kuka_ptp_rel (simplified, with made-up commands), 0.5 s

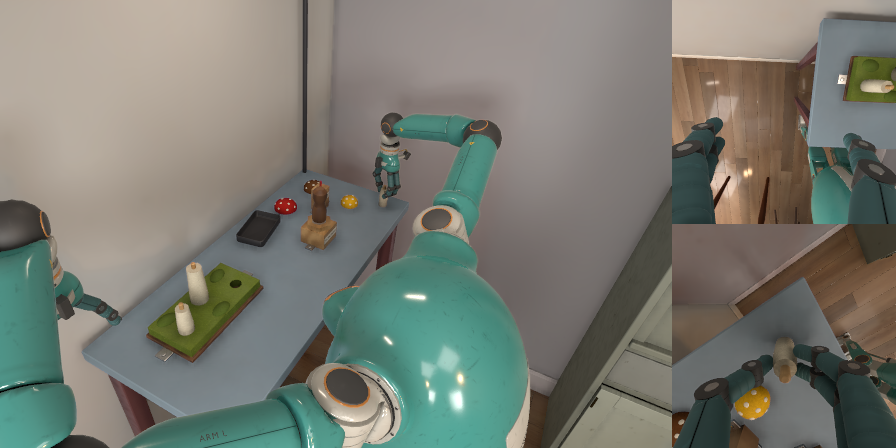R joints 85 114 -93 85 -69 74 15, 327 -643 58, 0 0 -100, -87 48 0, 20, tips 0 -20 146, 12 18 146, -12 17 147. L joints 111 86 -67 93 -69 112 -53, 432 349 279, 1 0 -100, 0 -100 0, 126, tips 0 75 145, 12 -74 147, -12 -74 147. Torso joints 469. Base. Camera -100 548 865, 36 -71 -61, -88 -48 5

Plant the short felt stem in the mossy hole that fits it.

R: PTP_REL {A1 2.12, A2 2.40, A3 4.61, A4 3.26, A5 -1.44, A6 5.97, A7 3.19}
R: GRIP(2.7)
R: SET_thumb({thumb_x 0.0, thumb_y 8.4, thumb_z -4.2})
R: SET_index({index_x 0.0, index_y -7.6, index_z -2.5})
R: SET_middle({middle_x 0.0, middle_y -8.6, middle_z -2.4})
L: PTP_REL {A1 -0.04, A2 0.11, A3 0.01, A4 0.04, A5 0.02, A6 -0.03, A7 -0.07}
